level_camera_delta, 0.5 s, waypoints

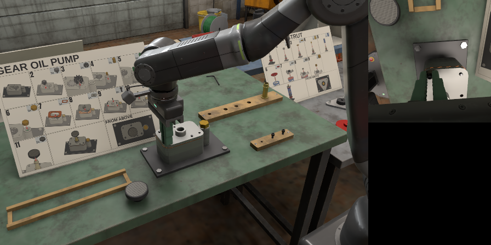R -58 471 660, 0 100 0, -47 0 88, 9. Camera 1401, -1 54 84, 100 3 0

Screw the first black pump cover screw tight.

R502500501500637499491
